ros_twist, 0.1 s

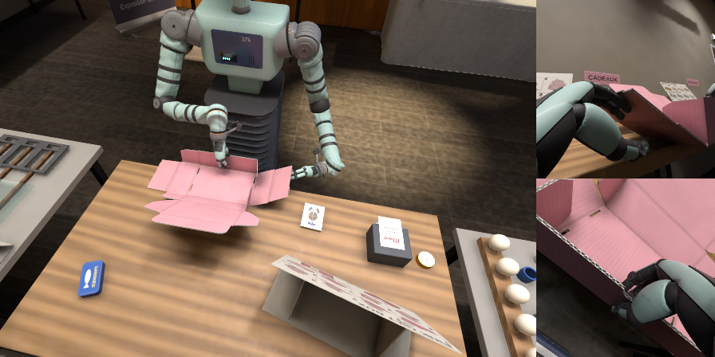R 334 0 816, -22 13 -97, 98 1 -22, 0, tips 15 35 103, 23 45 104, 4 47 104. L 353 266 827, 25 -90 -36, -70 8 -71, 44, tips 13 -11 104, 18 -68 105, 3 -68 105. Base. Camera 1068 286 1689, -62 -9 -78, -19 98 4

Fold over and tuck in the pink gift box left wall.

right_twist: {linear: {x: 0.017, y: 0.001, z: -0.002}, angular: {x: 0.03, y: 0.55, z: 0.00}}
right_gripper: {position: 0.000}
right_thumb: {thumb_x: 0.000, thumb_y: 0.000, thumb_z: 0.000}
right_index: {index_x: 0.000, index_y: 0.000, index_z: 0.000}
right_middle: {middle_x: 0.000, middle_y: 0.000, middle_z: 0.000}
left_twist: {linear: {x: 0.026, y: -0.063, z: 0.075}, angular: {x: 0.30, y: -0.38, z: -0.26}}
left_gripper: {position: 0.045}
left_thumb: {thumb_x: 0.000, thumb_y: 0.000, thumb_z: 0.000}
left_index: {index_x: 0.000, index_y: 0.000, index_z: 0.000}
left_middle: {middle_x: 0.000, middle_y: 0.000, middle_z: 0.000}
cmd_vel: {linear: {x: 0.000, y: 0.000}, angular: {z: 0.00}}
